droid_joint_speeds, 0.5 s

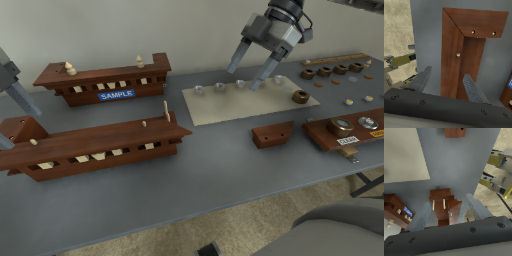R joints 133 72 -121 101 -51 84 117, 399 -293 1023, 0 48 -88, -100 0 0, 80. L joints 107 42 -90 101 -75 99 130, 432 169 1012, 0 0 -100, 94 -34 0, 72. Torso joints 347. Base. Head -24 46. Camera 114 -33 1221, 64 -28 -72, -41 -91 0

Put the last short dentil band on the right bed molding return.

[0.00, 0.00, 0.00, 0.01, 0.00, 0.00, 0.01, 0.27, 0.01, 0.01, 0.00, 0.02, 0.00, 0.00, 0.01, 0.35, 0.000, -0.025, 0.001, -0.110, 0.00, 0.00]
